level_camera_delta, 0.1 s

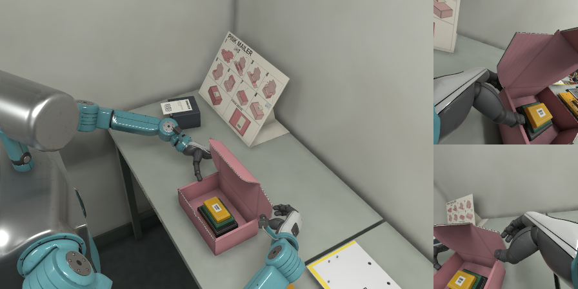R 153 880 708, -45 50 74, 85 0 52, 30, tips 15 24 124, 21 69 125, 4 69 125. L -11 970 936, 27 38 -88, -90 -22 -37, 75, tips 19 -1 125, 21 -91 126, 4 -91 125. Base. Camera 1037, 0 66 75, 100 0 0

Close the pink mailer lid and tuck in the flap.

R495501512500500500499t500500500i500500500m500501500 L497515499504501498485t471488496i500500500m501500500 B500500500
